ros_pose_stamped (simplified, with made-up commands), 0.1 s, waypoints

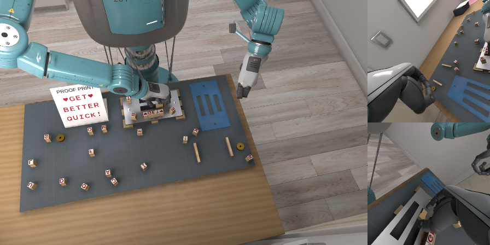R 400 24 50, 0 0 -100, 1 100 0, 21, tips 15 22 124, 15 72 126, 6 44 74. L 482 270 185, 0 0 -100, -91 42 0, 0, tips 17 -42 106, 19 -54 107, 7 -44 68. Base. Camera 868 -30 876, -41 14 -90, 22 97 5
right_pose: {position: {x: 0.4005, y: 0.0237, z: 0.0498}, orientation: {x: 0.005, y: 1.000, z: -0.001, w: 0.000}}
right_gripper: {position: 0.0213}
right_thumb: {thumb_x: 0.0154, thumb_y: 0.0217, thumb_z: 0.1244}
right_index: {index_x: 0.0153, index_y: 0.0720, index_z: 0.1255}
right_middle: {middle_x: 0.0059, middle_y: 0.0440, middle_z: 0.0743}
left_pose: {position: {x: 0.4824, y: 0.2698, z: 0.1845}, orientation: {x: -0.537, y: 0.843, z: 0.001, w: 0.001}}
left_gripper: {position: 0.0000}
left_thumb: {thumb_x: 0.0173, thumb_y: -0.0416, thumb_z: 0.1059}
left_index: {index_x: 0.0189, index_y: -0.0535, index_z: 0.1075}
left_middle: {middle_x: 0.0067, middle_y: -0.0436, middle_z: 0.0679}
base: {forward: 0.0000, left: 0.0000, turn_left: 0.000}

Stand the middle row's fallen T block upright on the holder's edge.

right_pose: {position: {x: 0.4007, y: 0.0155, z: 0.0478}, orientation: {x: 0.006, y: 1.000, z: -0.001, w: -0.002}}
right_gripper: {position: 0.0208}
right_thumb: {thumb_x: 0.0155, thumb_y: 0.0214, thumb_z: 0.1244}
right_index: {index_x: 0.0151, index_y: 0.0721, index_z: 0.1255}
right_middle: {middle_x: 0.0058, middle_y: 0.0440, middle_z: 0.0744}
left_pose: {position: {x: 0.4814, y: 0.2699, z: 0.1847}, orientation: {x: -0.537, y: 0.843, z: 0.001, w: 0.001}}
left_thumb: {thumb_x: 0.0177, thumb_y: -0.0429, thumb_z: 0.1055}
left_index: {index_x: 0.0191, index_y: -0.0523, index_z: 0.1062}
left_middle: {middle_x: 0.0068, middle_y: -0.0437, middle_z: 0.0669}
base: {forward: -0.0001, left: 0.0000, turn_left: 0.000}
